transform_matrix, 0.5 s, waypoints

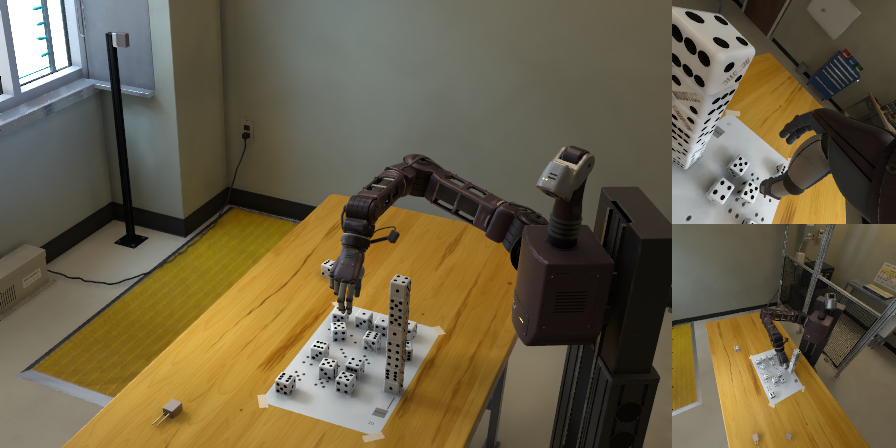R 487 -50 222, -2 0 -100, 43 90 0, 57, tips 12 4 105, 20 74 105, 6 74 105, -8 34 55, -18 33 50. Base. Camera 661 1537 1261, -7 -88 -47, -100 7 2
matrix: -0.905 0.425 -0.015 0.487 0.425 0.905 0.004 -0.050 0.016 -0.002 -1.000 0.222; gripper: 0.057; thumb: 0.012 0.004 0.105; index: 0.020 0.074 0.105; middle: 0.006 0.074 0.105; ring: -0.008 0.034 0.055; little: -0.018 0.033 0.050
base: 0.000 0.000 0.000

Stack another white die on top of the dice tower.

matrix: -0.916 0.400 -0.003 0.534 0.400 0.916 0.000 -0.071 0.003 -0.001 -1.000 0.060; index: 0.020 0.074 0.106
